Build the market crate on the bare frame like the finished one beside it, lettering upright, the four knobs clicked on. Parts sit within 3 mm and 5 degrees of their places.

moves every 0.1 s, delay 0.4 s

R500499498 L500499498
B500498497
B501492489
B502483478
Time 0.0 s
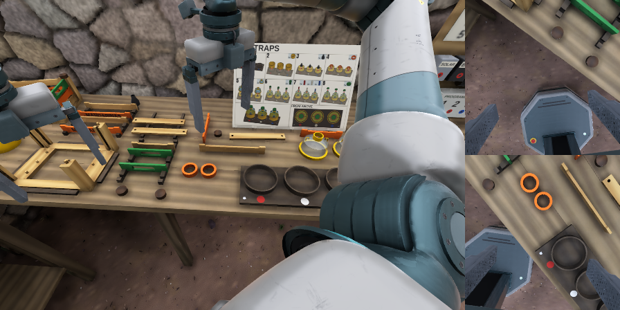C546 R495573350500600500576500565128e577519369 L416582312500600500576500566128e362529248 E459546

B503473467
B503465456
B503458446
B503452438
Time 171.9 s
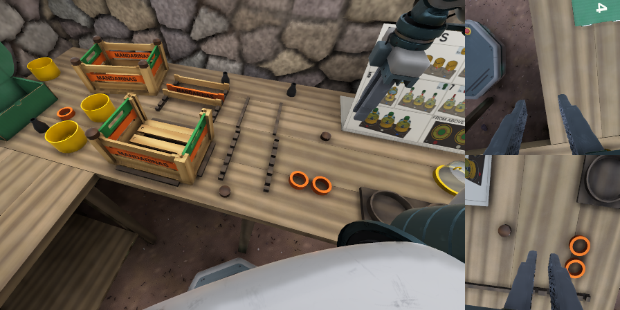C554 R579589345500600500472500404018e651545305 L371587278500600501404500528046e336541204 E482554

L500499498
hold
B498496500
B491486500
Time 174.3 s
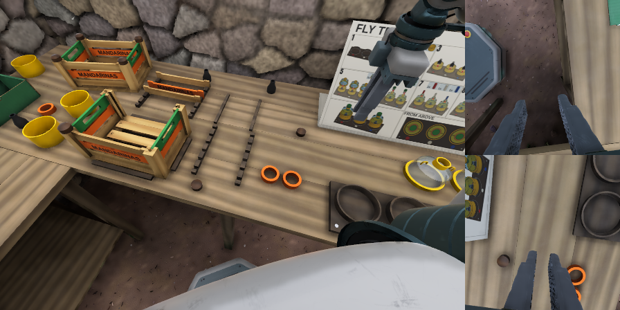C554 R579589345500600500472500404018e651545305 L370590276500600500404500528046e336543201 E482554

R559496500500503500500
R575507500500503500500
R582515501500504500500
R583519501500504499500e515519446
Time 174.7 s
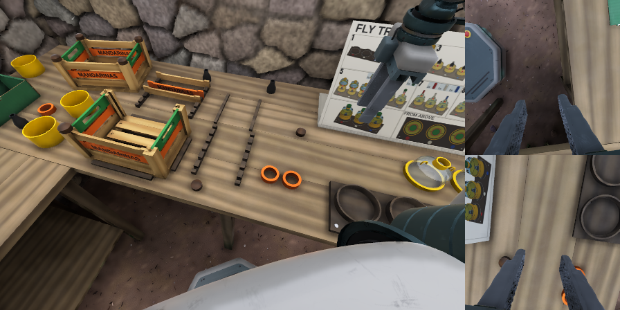C554 R584586345500600500471500404050e652546302 L371590276500600500404500528046e336543201 E482554

R583520502500505499500e512516452
R582521501500505499500e510507454
R583521501501505499500e508496458
R584521501501505499500
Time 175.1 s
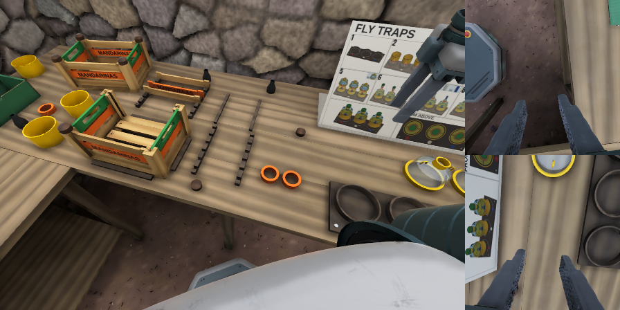C554 R610590346499600500467500406050e659552283 L370589276500600500404500528046e336543201 E482554

R584520501501505499500
R584520502501505498500
R583521502501505498500e500500491
R583521502500505498500e500501500
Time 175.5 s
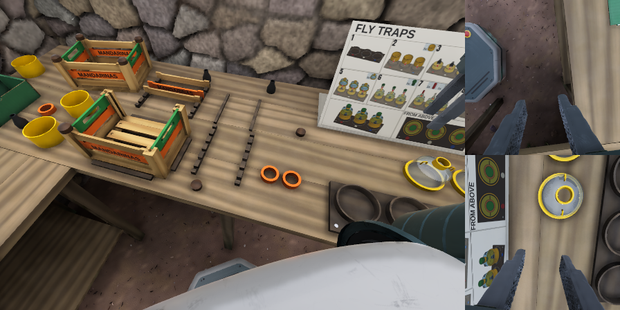C554 R634596347499600500463499407050e661554272 L370590276500600500404500528046e336543201 E482554

R583521502500505499500e499502506
R583522502501505499500e499500513
R582523503501505498500e498498520
R579528503501504498500e496499528
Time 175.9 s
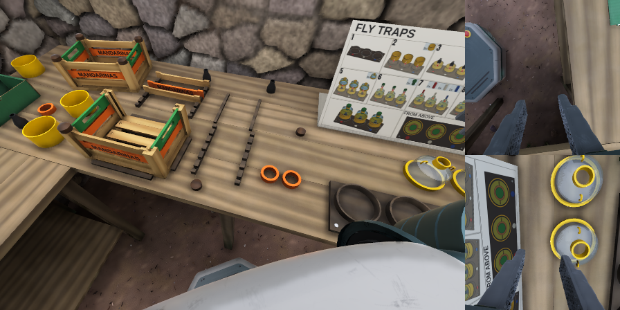C554 R666604348499600500456499410050e662552264 L370589276500600500404500528046e336543202 E482554

R573534502500504498500e494500535
R559539502500503498500
R542541502501503498500
R524534501
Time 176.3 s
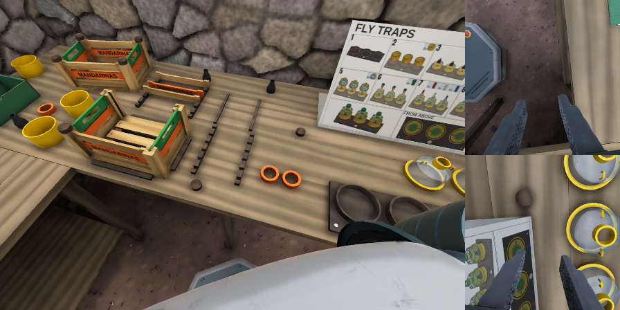C554 R693612348498600500451499413050e661552270 L370589276500600500404500528046e336543202 E482554

R512525500
R504513500
hold
hold
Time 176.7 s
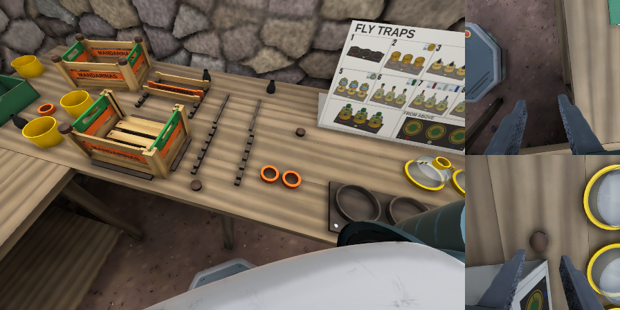C554 R709626349499600500448499414050e659553281 L370589276500600500404500528046e336543201 E482554

hold
hold
hold
hold
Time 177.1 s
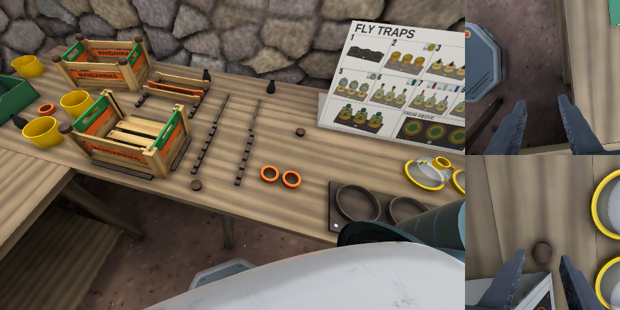C554 R711630349500600500448500414050e659553282 L370589276500600500404500528046e336543201 E482554

R499507499
R499515499
R499522498
R500523499
R500519499
R500514499
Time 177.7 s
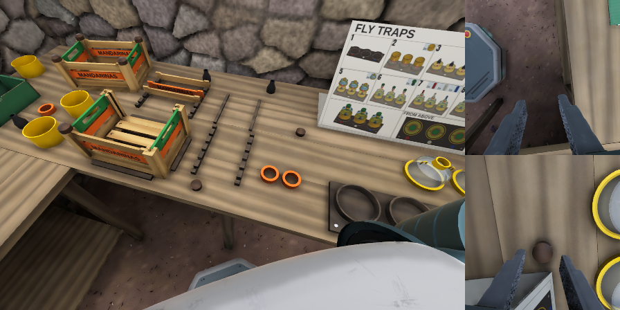C554 R711631349500600501448500414050e659553282 L370589276500600500404500528046e336543202 E482554

hold
hold
hold
R499499499500500500460
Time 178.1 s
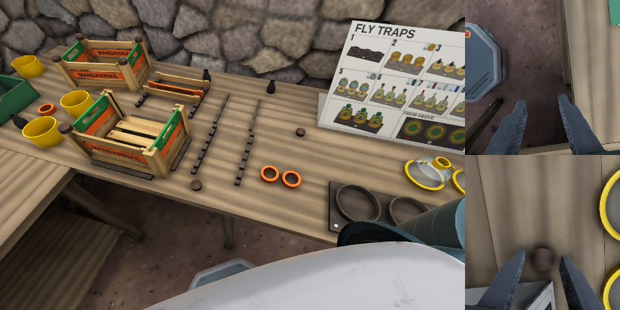C554 R711639349500600500448500414050e659554284 L370589276500600500404500528046e336543201 E482554

R499499499500500500460
R499499499500500500460
R500498499500500500490
R500498499500500500490
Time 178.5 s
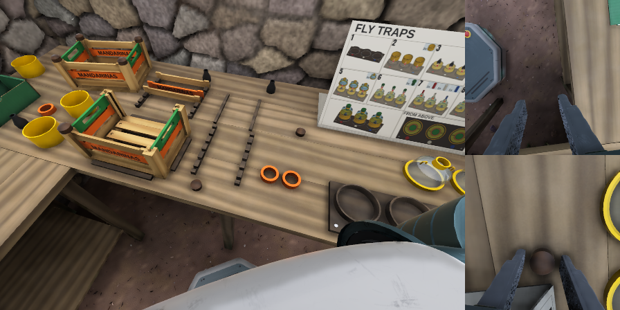C554 R711640349500600500448500414050e659554284 L370589276500600500404500528046e336543201 E482554

R500498499500500500490
hold
R499499499
hold
hold
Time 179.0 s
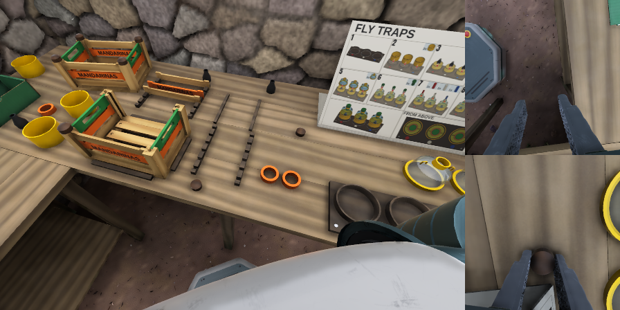C554 R711640349500600500448500414032e658554284 L370589276500600500404500528046e336543201 E482554

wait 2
R500488499
R498476499
R492456499
R482442498e505498476
R465443497
R447453496
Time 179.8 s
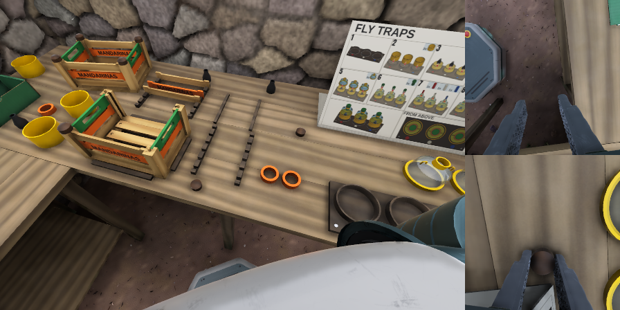C554 R711639349500600500448500414032e659553283 L370589276500600500404500528046e336543201 E482554

R432467495
R423477495e504500470
R418483495e502504476
R417486496
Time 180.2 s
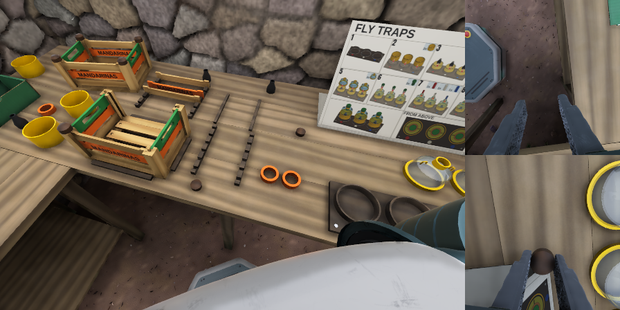C554 R703622349500600501448501414032e661553273 L370589276500600500404500528046e336543201 E482554

R417487495
R417487495e500501499
R416487495e500500504
R415487496e499501512
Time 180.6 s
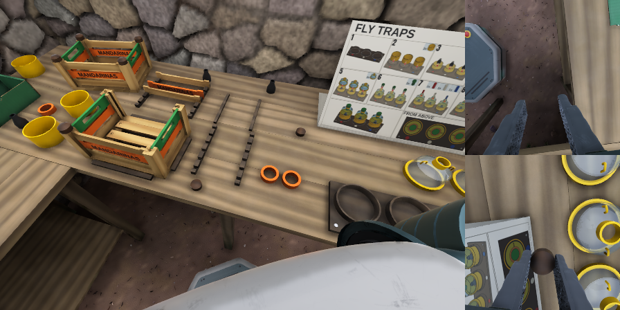C554 R679614348501600501448501414032e662553264 L370590276500600500404500528046e336542202 E482554

R416487495e498500519
R416487495
R417487495
R417487495
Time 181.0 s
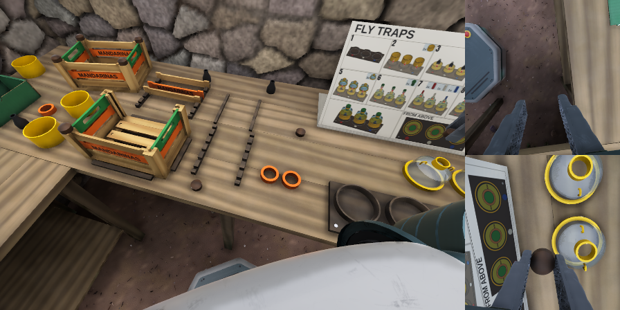C554 R651610347501600501448501415032e662553264 L370590276500600500404500528046e336543202 E482554

R416487495
R416488495
R416487495
R416487495
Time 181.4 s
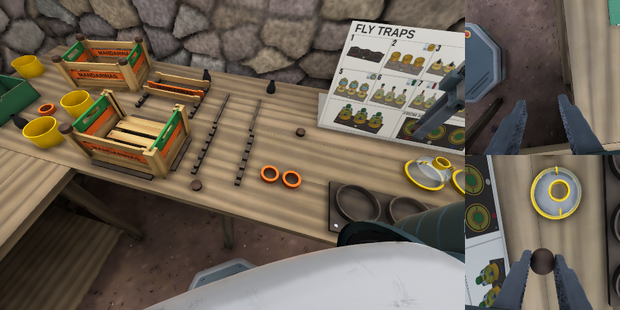C554 R624605346501600501448501415032e661552273 L370590276500600500404500528046e336543202 E482554

R416487495
R417487495
R417488495e457486576
R417487495
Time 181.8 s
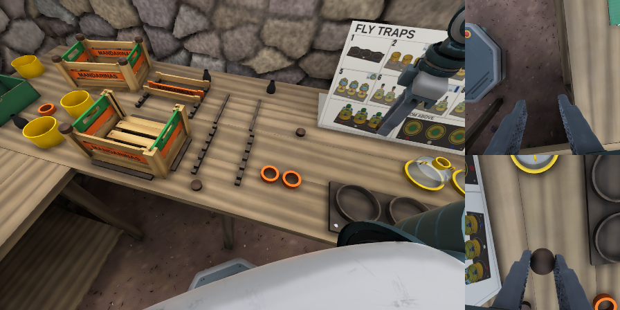C554 R596601345501600501448501415032e656550292 L370590276500600500404500528046e336543202 E482554

R418487495
R418487494
R419488495e429481566
R421489495e428480558
